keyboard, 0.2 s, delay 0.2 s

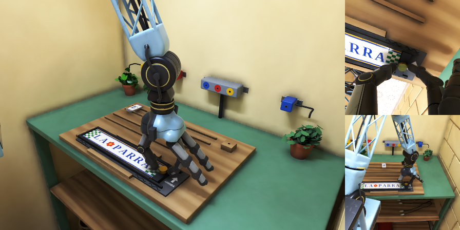R -24 448 574, 0 100 0, 92 0 -39, 28, tips 0 -27 175, 30 124 157, 0 24 178, -30 124 157. Camera 1330, 0 45 89, 100 -1 0

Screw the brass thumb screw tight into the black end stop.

> x22 thumb 0 2 0
